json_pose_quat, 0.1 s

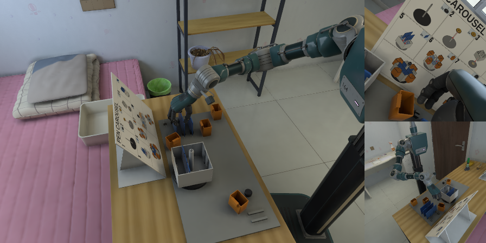R 629 -122 148, 3 1 -100, 97 24 3, 23, tips 15 28 125, 24 65 126, 6 66 126, -10 40 64, -22 39 57. Base. Camera 593 612 884, 3 -71 -71, -100 -2 -2
{"arm": {"position": [0.629, -0.122, 0.148], "rotation": [0.008, 0.617, 0.787, 0.011], "gripper": 0.023, "thumb": [0.015, 0.028, 0.125], "index": [0.024, 0.065, 0.126], "middle": [0.006, 0.066, 0.126], "ring": [-0.010, 0.040, 0.064], "little": [-0.022, 0.039, 0.057]}, "base": [0.000, 0.000, 0.000]}

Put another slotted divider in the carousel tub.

{"arm": {"position": [0.635, -0.186, 0.146], "rotation": [0.009, 0.614, 0.789, 0.008], "ring": [-0.010, 0.040, 0.066], "little": [-0.021, 0.039, 0.059]}}
